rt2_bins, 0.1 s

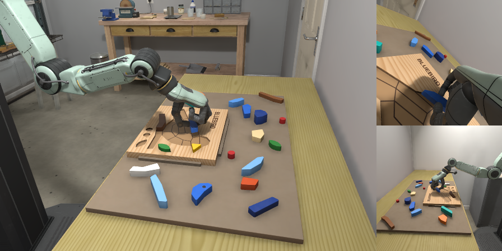R 700 -102 54, 4 0 -100, 98 20 4, 8, tips 23 36 128, 24 73 131, 8 54 75, -14 51 67. Base. Camera 747 -948 509, -7 88 -47, 100 6 -4

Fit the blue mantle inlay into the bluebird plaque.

0 128 129 126 128 127 127 255 128 128 128 128 128 128 128 128 128 128 128 128 128 128 128
